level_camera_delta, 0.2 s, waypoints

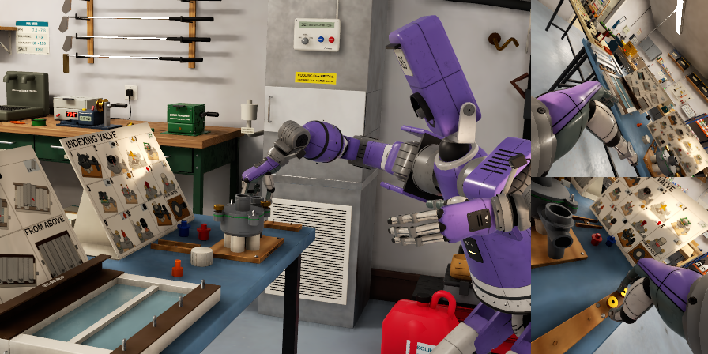R -11 442 1912, 0 100 0, -97 0 -23, 22, tips 15 21 124, 15 72 125, 6 43 74, -10 40 66. L 277 292 1249, -67 18 72, 70 -17 70, 96, tips 15 12 123, 21 -106 124, 4 -106 125, -13 -107 122. Base. Camera 1373, 1 18 98, 100 -3 0

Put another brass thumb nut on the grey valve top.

R500501500500500500499t501500500i500500500m500500500r500500500 L500500500 B500500500
